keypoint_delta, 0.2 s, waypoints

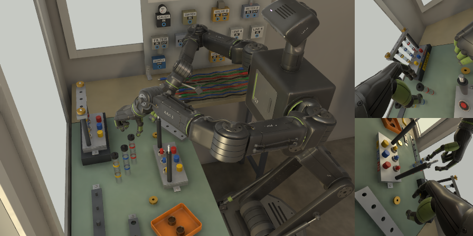R -84 862 1080, -31 94 14, -51 -4 -86, 23, tips 15 20 124, 15 73 125, 7 43 74, -10 40 66, -21 39 59. L -168 789 913, -4 100 1, 85 4 -52, 47, tips 15 -16 124, 24 -78 125, 6 -78 126, -10 -40 67, -21 -39 60. Base. Camera 959, 0 63 78, 100 0 0

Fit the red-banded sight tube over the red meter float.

R500500500498500497502500505t500500500i500500500m500500499r500500500l500500500 L499513499488499509513500494t500491500i500509500m500510499r500500500l500499500 B500500500
